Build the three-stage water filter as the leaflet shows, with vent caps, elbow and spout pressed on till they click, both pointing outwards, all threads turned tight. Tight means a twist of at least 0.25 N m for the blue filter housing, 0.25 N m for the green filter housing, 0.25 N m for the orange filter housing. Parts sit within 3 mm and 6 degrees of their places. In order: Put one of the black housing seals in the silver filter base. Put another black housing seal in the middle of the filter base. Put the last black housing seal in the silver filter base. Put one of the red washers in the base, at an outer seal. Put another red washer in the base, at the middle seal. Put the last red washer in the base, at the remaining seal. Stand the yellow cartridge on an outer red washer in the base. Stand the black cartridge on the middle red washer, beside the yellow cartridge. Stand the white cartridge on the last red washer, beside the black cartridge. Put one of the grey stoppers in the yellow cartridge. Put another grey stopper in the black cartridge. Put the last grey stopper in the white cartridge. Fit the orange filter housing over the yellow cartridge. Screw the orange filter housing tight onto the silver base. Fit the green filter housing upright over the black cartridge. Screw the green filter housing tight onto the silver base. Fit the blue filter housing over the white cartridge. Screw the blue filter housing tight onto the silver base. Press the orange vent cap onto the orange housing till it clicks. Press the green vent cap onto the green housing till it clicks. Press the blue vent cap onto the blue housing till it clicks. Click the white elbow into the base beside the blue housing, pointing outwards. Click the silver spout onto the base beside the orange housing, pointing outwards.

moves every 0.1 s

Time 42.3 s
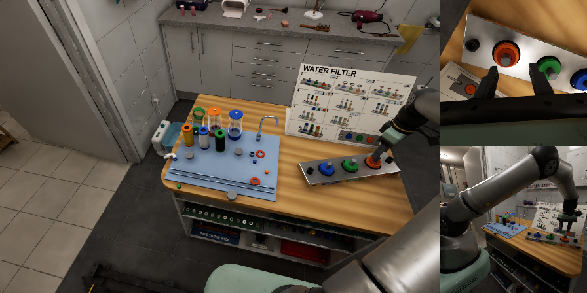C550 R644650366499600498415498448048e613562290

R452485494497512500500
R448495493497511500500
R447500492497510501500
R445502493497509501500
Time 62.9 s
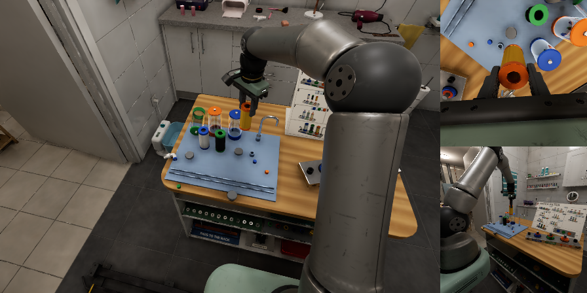C550 R528620388500600500439500580040e550536303

R553504491
R552504491e523496489
R552504491
R553505492
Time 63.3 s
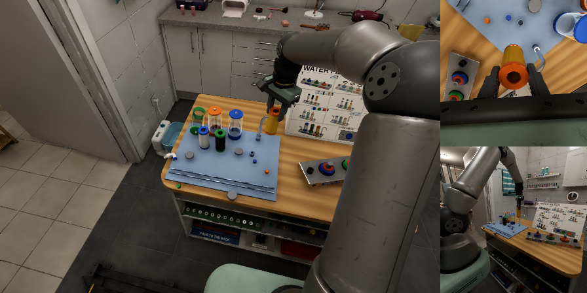C550 R552622384500600500439500580040e559534298

R552505491
R552505491
R553504491
R553505491
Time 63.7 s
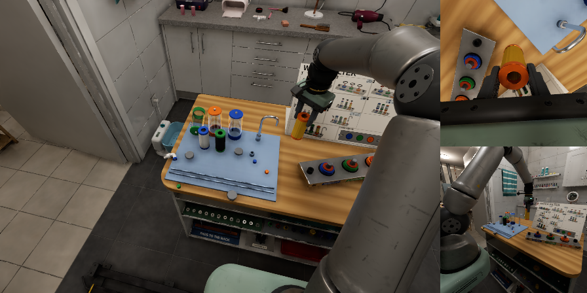C550 R575624380500600500439500580040e568534295

R553505492
R553505492
R552505491
R552505491e524508497
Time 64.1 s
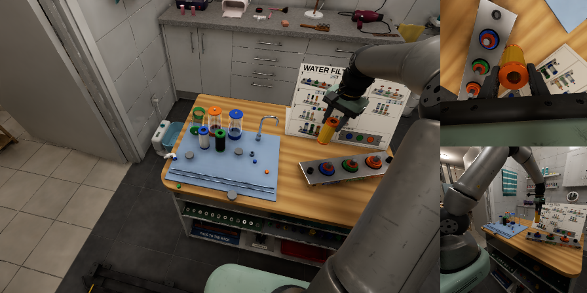C550 R599627376500600500439500580040e576536294

R552504491
R553505491
R552505491
R553505491
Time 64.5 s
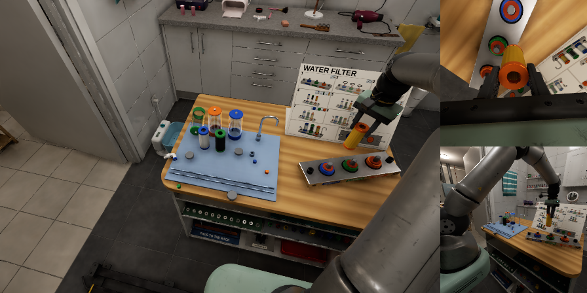C550 R623629372500600500439500580040e587541294

R553505491
R551506491
R545514492
R537520494
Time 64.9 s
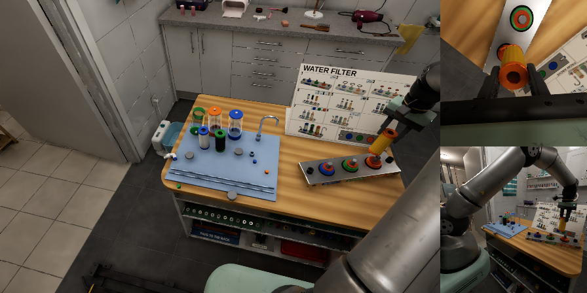C550 R645633368500600500439500580040e597550295

R521515497
R506505499
R500499500
hold
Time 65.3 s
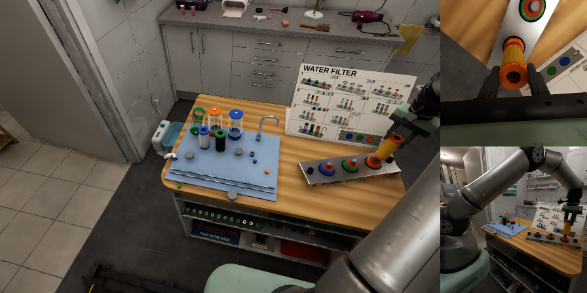C550 R650637367500600500439500580040e600553296

R500501500
R499506500
R498512500499500501500
R499513501
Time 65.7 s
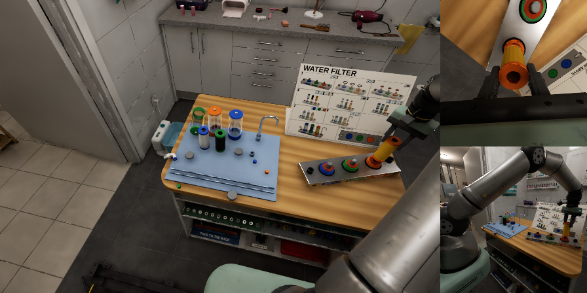C550 R650640367500600500439500580040e601554296

R500511501
R500511499
R500510499
R500506500
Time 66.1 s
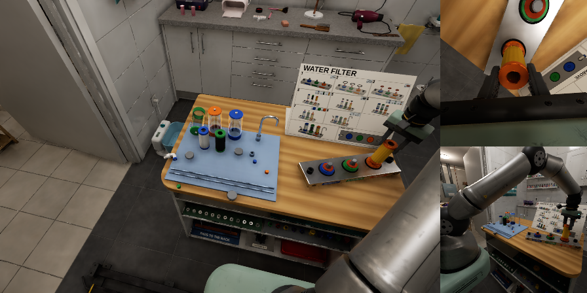C550 R650644367499600500439500580040e602556297

hold
hold
R499501499500500500512
hold
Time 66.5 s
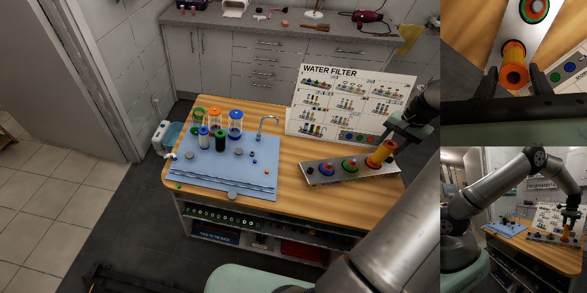C550 R650645367499600500439500580052e602556297

hold
hold
R499488501
R498467501e496490493
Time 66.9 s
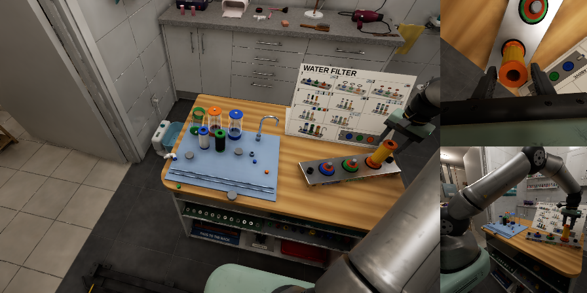C550 R650641367499600499439500580052e601555297

R486462502
R467477505
R452493508
R448500508
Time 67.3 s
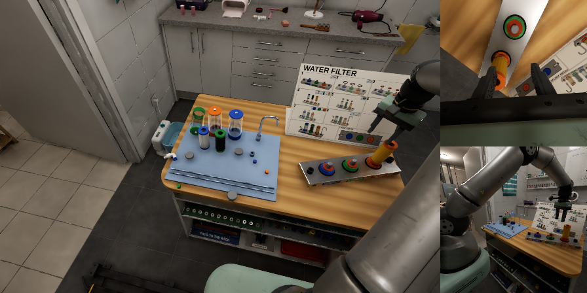C550 R634632370500600500439500580052e594547295

R449502507
R449503508
R449503508
R449503508
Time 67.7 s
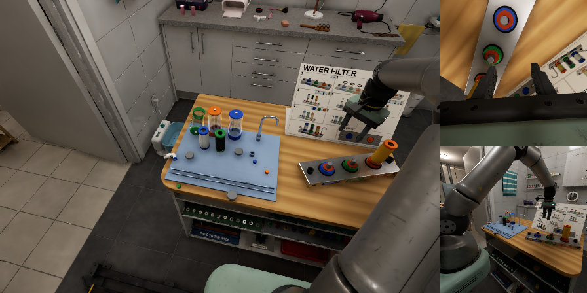C550 R611633373500600500439500580052e583540295

R448503508e482492501
R448502508
R449503507
R448503508
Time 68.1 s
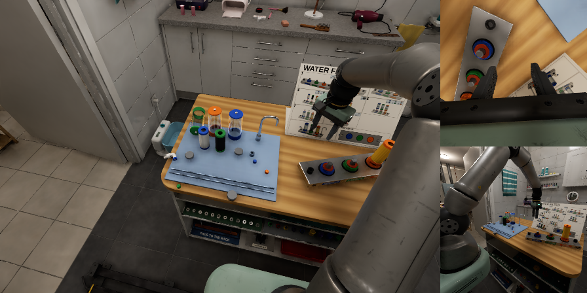C550 R588635377500600499440500580052e575537296

R449502508
R448503508
R448503508
R448503508
